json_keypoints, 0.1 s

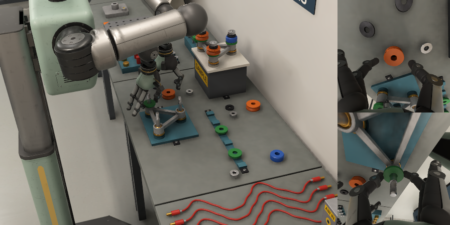R 317 103 75, -4 11 -99, -92 -39 -1, 41, tips 0 -31 145, 23 86 142, 0 28 147, -23 79 145. L 426 235 53, 0 0 -100, 87 -49 0, 68, tips 0 43 145, 23 -102 129, 0 -42 147, -23 -102 129. Base. Camera 45 -1434 1067, 18 81 -56, 96 -26 -6
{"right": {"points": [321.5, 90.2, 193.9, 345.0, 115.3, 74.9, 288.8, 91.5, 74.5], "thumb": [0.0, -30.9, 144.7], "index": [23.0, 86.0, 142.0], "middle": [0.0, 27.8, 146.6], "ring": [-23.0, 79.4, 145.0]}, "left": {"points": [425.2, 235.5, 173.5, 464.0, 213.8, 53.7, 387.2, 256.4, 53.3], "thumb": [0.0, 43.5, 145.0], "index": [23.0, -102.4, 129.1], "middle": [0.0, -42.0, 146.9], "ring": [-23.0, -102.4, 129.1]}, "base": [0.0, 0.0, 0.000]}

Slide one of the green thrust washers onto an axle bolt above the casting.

{"right": {"points": [321.7, 90.4, 188.2, 344.4, 115.2, 69.3, 289.9, 92.2, 68.7], "thumb": [0.0, -31.9, 144.7], "index": [23.0, 86.9, 142.0], "middle": [0.0, 28.8, 146.6], "ring": [-23.0, 79.3, 145.1]}, "left": {"points": [424.8, 235.0, 172.5, 463.8, 213.2, 52.7, 386.5, 256.2, 52.4], "thumb": [0.0, 43.8, 145.0], "index": [23.0, -102.8, 128.6], "middle": [0.0, -42.4, 147.0], "ring": [-23.0, -102.9, 128.6]}, "base": [0.0, -0.1, 0.000]}
